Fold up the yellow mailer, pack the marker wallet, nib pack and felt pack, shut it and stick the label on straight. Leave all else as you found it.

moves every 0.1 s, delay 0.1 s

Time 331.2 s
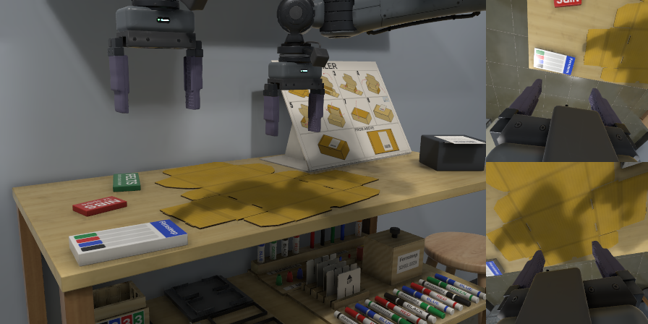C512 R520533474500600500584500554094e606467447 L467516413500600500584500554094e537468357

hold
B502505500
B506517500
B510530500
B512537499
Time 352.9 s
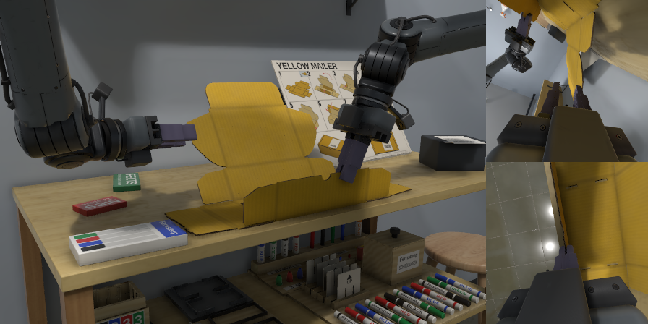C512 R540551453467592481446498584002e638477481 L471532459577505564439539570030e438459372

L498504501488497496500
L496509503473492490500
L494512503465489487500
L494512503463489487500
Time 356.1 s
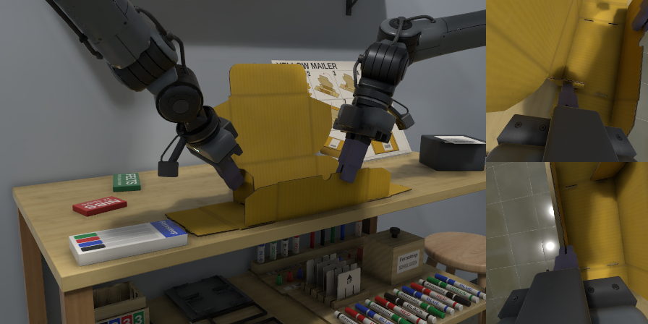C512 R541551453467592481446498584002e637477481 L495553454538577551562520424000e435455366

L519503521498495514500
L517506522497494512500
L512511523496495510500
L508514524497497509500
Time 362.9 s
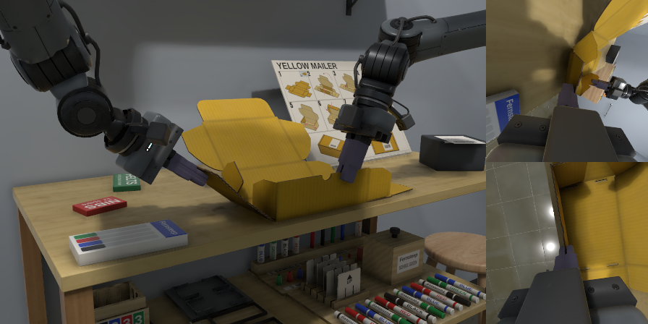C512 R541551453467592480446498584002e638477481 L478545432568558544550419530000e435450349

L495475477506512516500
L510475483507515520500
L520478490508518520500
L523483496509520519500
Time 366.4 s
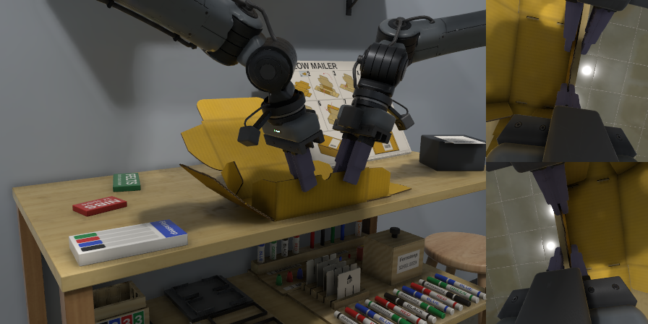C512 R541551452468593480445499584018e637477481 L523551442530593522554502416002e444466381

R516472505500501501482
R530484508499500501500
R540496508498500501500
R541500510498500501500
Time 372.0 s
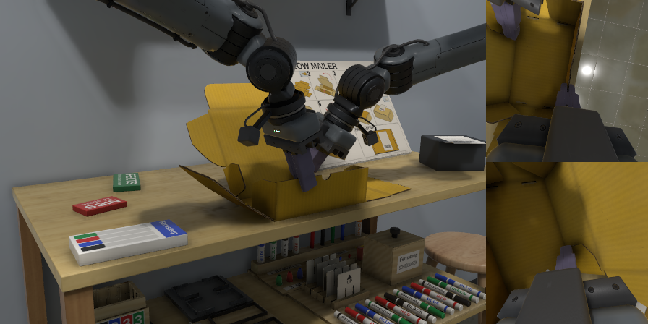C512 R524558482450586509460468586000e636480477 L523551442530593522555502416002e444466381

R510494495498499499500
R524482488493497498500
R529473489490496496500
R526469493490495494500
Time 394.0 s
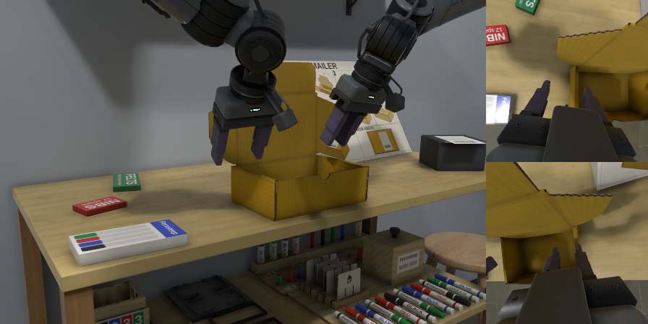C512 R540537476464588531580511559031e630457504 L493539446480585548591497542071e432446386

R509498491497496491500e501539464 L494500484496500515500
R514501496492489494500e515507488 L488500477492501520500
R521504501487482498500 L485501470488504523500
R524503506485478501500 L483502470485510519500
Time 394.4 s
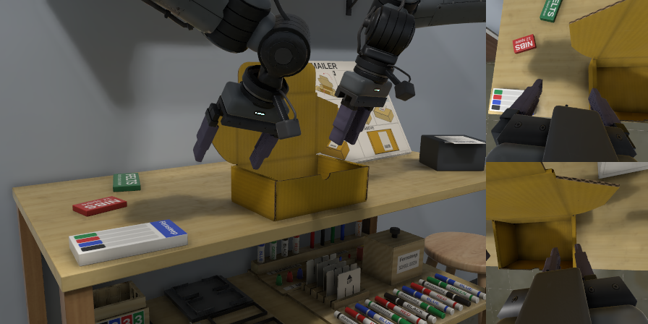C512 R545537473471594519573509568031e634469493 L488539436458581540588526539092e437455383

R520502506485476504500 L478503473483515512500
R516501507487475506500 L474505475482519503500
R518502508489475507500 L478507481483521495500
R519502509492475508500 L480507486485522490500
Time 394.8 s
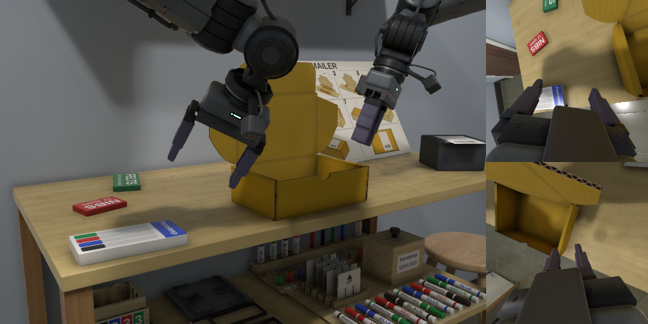C512 R554538476464592487542528586031e650455497 L479541425457585531590543507092e436456369

R519502510494474509500 L482506488486522487500
R516502510497474510500 L482505488488522487500
R514501510500475511500 L482505488489523487500
R512501508503476512500 L483505487490524487500
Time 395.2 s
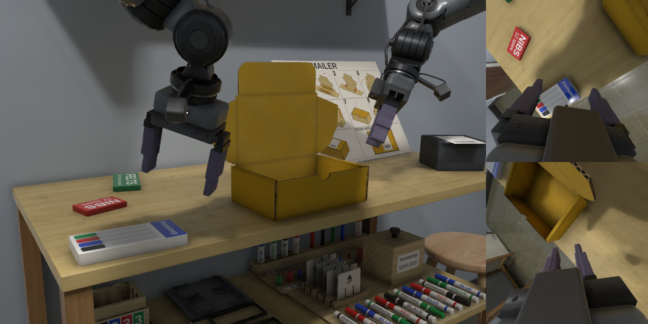C512 R562538481461586466502538593031e656448497 L471543420483596523592524468092e432445354

R511501509506477513500 L484504487492524487500
R508501509509478514500 L483503485494525488500
R505501508512480515500 L483503482497527490500
R503501506515483516500 L483503479500528492500
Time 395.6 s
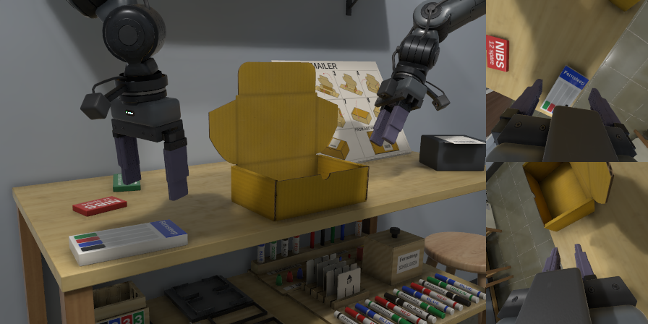C512 R566539485457581461463524590031e658445497 L463545413508599513574503433092e429436348

R501500504515486516500 L484502480502526495500
R501500503509492510500 L490501488502516497500
L497500497
hold
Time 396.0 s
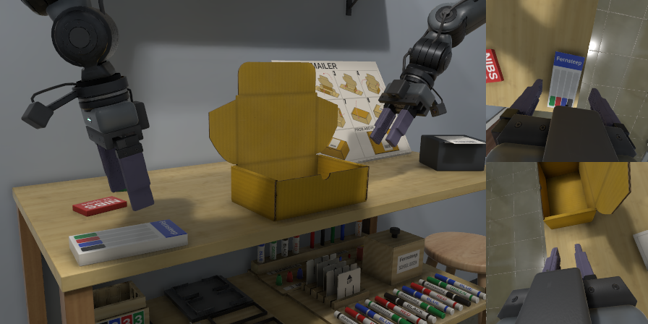C512 R567539486448579466446501584031e663442495 L457546406519598511551500414092e429431342

R499500500500500500500
hold
R500500500
hold
L500500501
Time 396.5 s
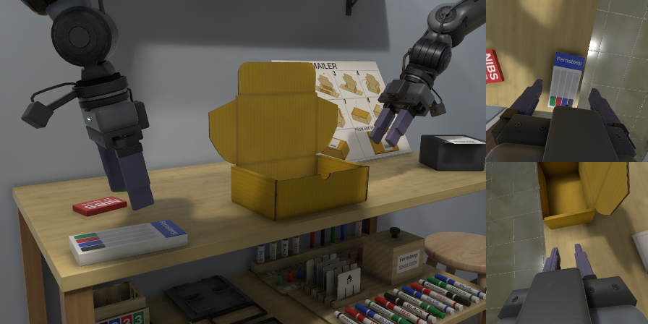C512 R567539487448579466446500584031e663442495 L457546407518598511551500414092e429431342

L500500501
hold
hold
L499515500
L499529500
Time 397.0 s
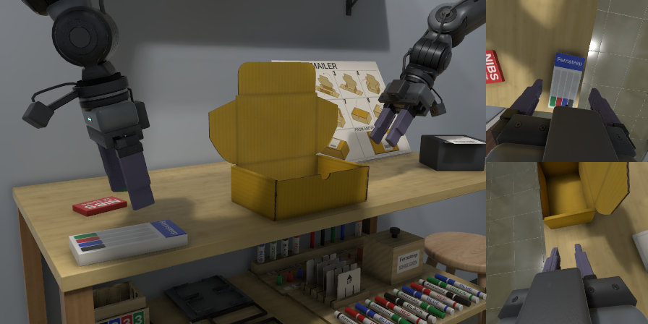C512 R567539486448579466446500584031e663442495 L457546407518598511551500414092e429431342

L500530499500501500500
L499524500e500511512
L499520500
L499517500
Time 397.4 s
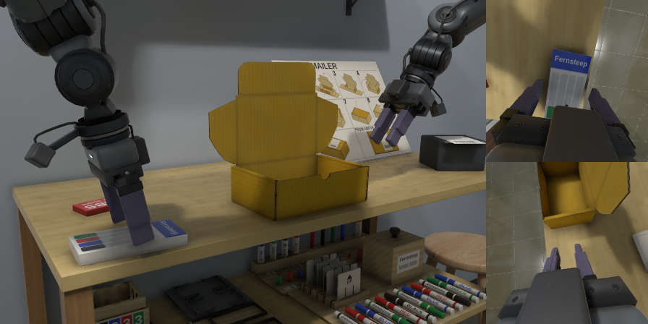C512 R567539486448579466446501584031e663442495 L457559407519598511550500413092e430437347

L501511499
hold
hold
L499500499499500501477
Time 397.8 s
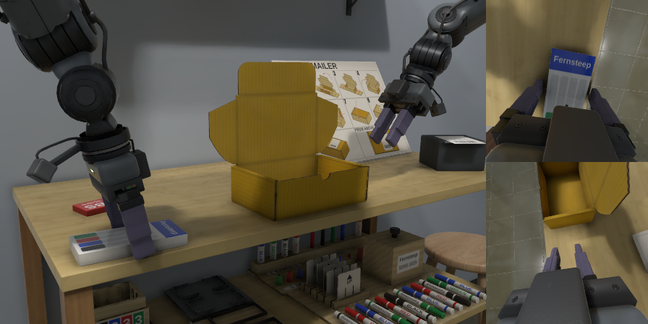C512 R567539487448579466446500584031e663442495 L457563407519598511550500414092e430440349

hold
L500500500500500500500
hold
L500500500
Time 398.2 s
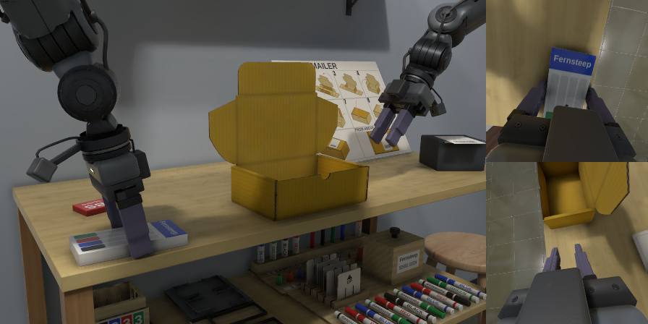C512 R567539487448579466446500584031e663443495 L457563407518598510550500414073e430440350

hold
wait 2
L501482501
L504464503
L513462512
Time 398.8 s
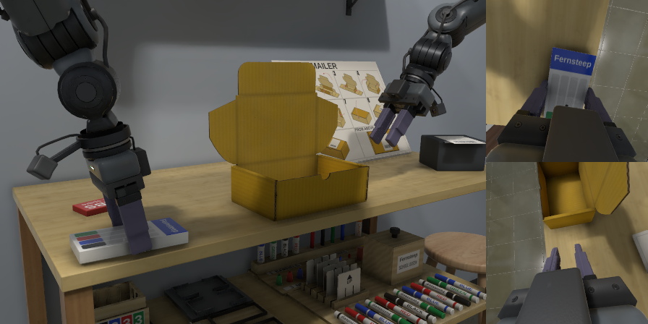C512 R567539487448579466446500584031e663443495 L457560407518598510550500414071e430438348

L525469522501499500500
L536475531
L541479534500499500500
L543482537501499500500e499515539
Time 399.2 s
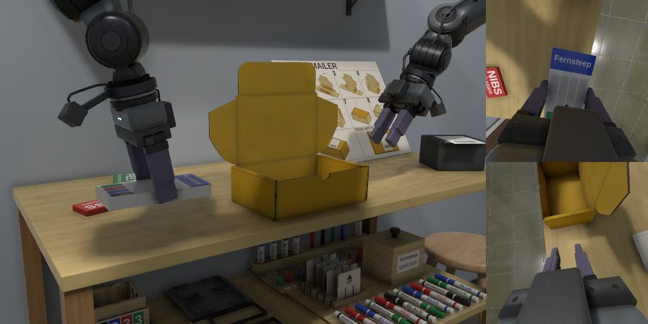C512 R567539486448579466446500584031e663443495 L467545415518598512551501414071e429436350

L544486537501499501500
L544491536
L546495536501499500500
L546497536
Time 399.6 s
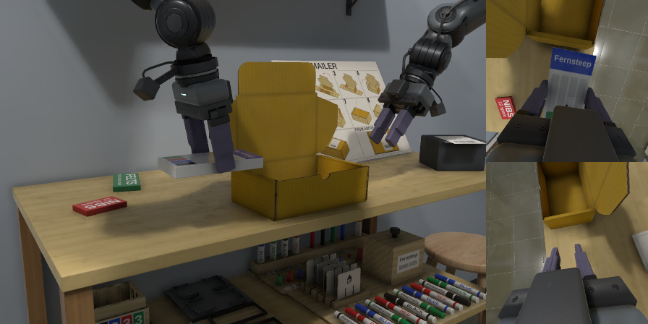C512 R567539486448579466446500584031e663442495 L487539432516598513552502415071e430445370

L546499535501499500500
L546499536501499501500e525518555
L546499536501499501500e529514555
L546499536501499500500
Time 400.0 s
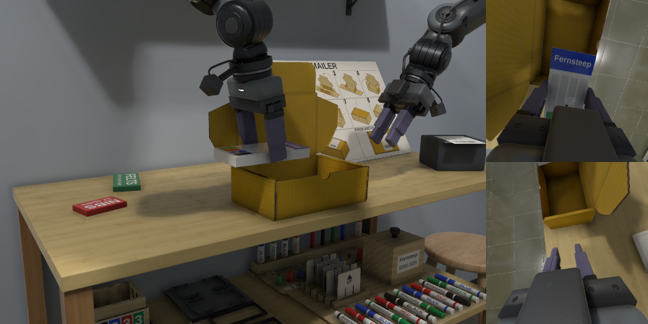C512 R567539486448579466446501584031e663442495 L508538447516598515554504416071e439454393

L543499533501499500500
L526500520
L508500506
L499500499
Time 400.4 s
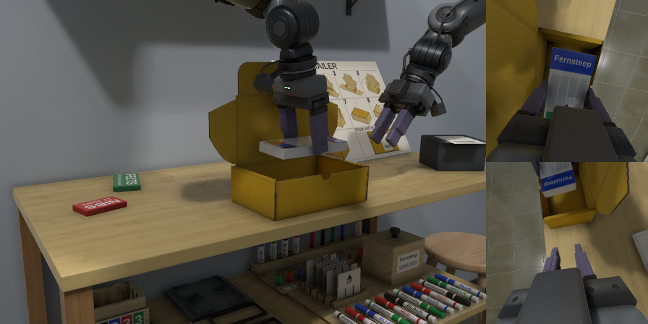C512 R567539487448579466446500584031e663442495 L525538461515598516555505417071e452459411

hold
L500503500
L498520502
L496537504
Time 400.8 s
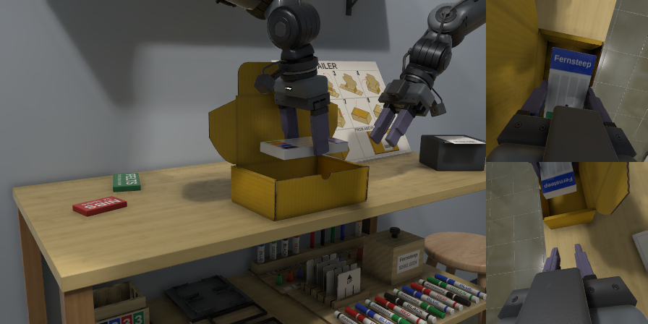C512 R567539487448579466446500584031e663442495 L525538461515598516555505417071e452459411

L497543504
L498540503e508511497
L498531502
L498520501500500500512
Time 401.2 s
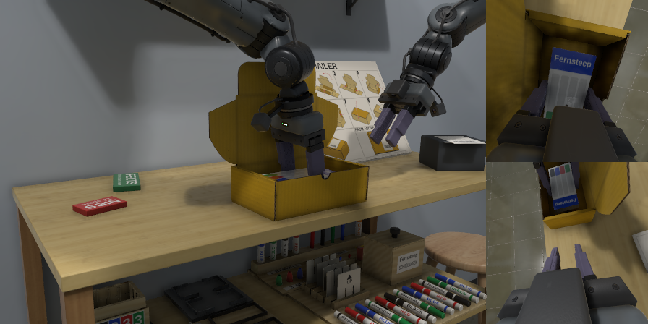C512 R567539486448579466446501584031e663443495 L524556462515598515555505416071e456465408

L500510500
hold
L500500500
hold
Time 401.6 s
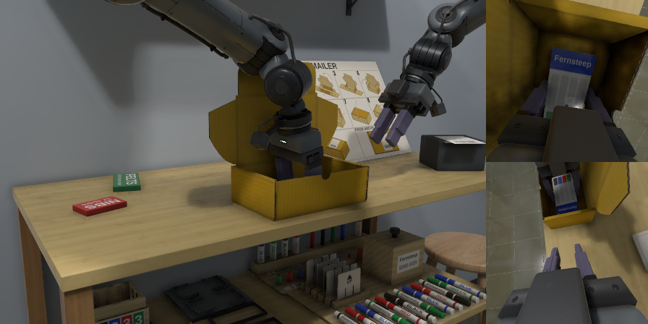C512 R567539486448579466446500584031e663443495 L524561463515598515555505416075e457467408

hold
hold
hold
L501473498
L501448495500500500489
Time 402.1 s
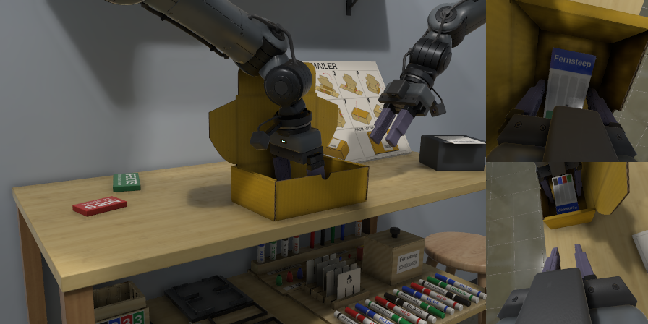C512 R567539487448579466446500584031e663443495 L524560462515598515555505417083e457467408

L491446489500499500500
L478458481e474479488
Re499497502 L464477473499498500500
L453494468498497499500
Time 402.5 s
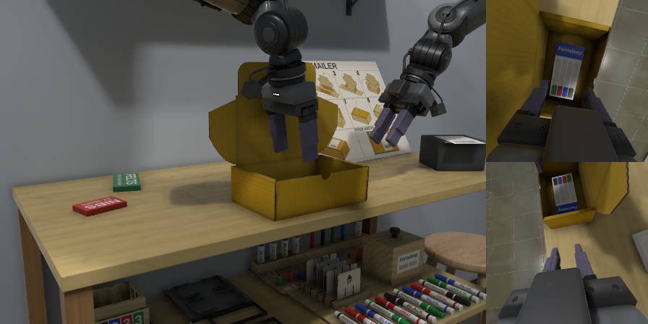C512 R567539486448579466446501584031e663443495 L518539456515598516556505417072e448459405

L449502465498497499500
L448504464498498499500
L448504466499498499500
L447503469499497499500
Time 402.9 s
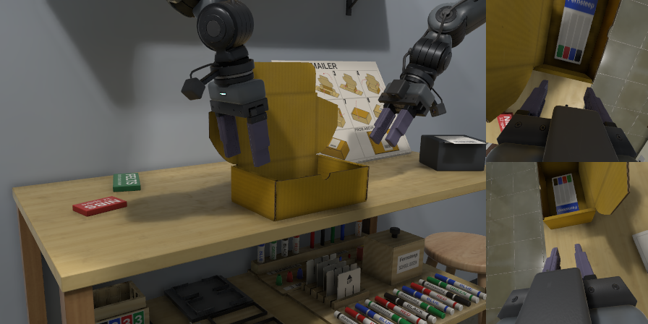C512 R567539486448579466446500584031e663442495 L495540441516598514559502420072e435452383

L444504477499496499500
L442505489499496499500e492480471
L442506505499495500500e494485489
L442506518500494500500e497492503
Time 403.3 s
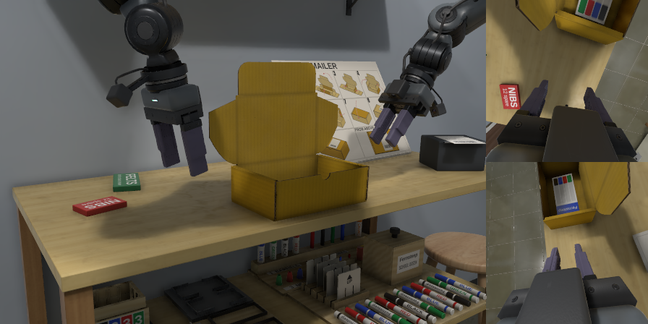C512 R567539486448579466446501584031e663442495 L469542433516598514564500423072e429442364

L444506525500493500500e499498511
L445506528500493500500e500500518
L445506528500494500500
L449506526500494501500
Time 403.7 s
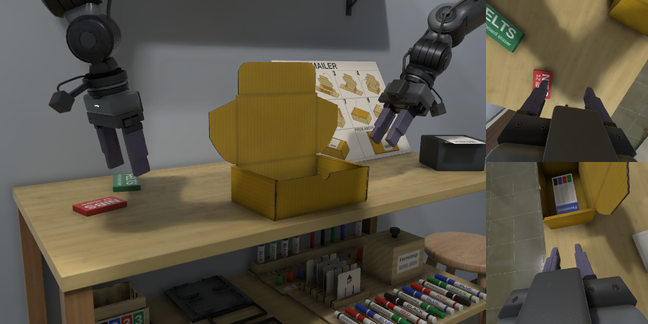C512 R567539487448579466446500584031e663442495 L444544444515598515571499430072e428440368

L469504516
hold
L500500500
hold
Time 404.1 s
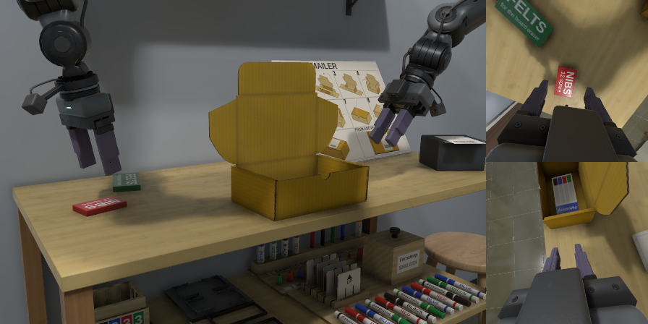C512 R567539486448579466446500584031e663442495 L433546450514598515574500433072e429441375

L500502500
L500515500
L500528500
L500529500500501500500
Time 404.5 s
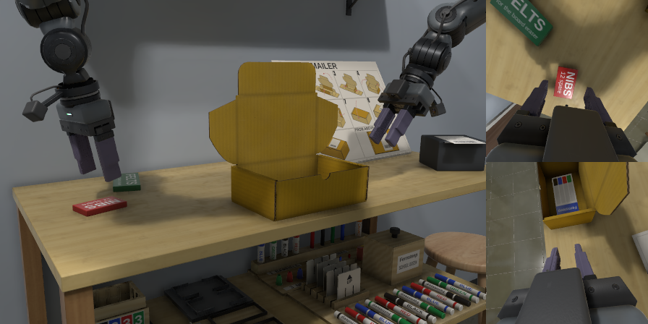C512 R566539486448579466446500584031e663442495 L433550450514598515574500433072e429442376

L500524500
L499520500
L500518500
L500511500
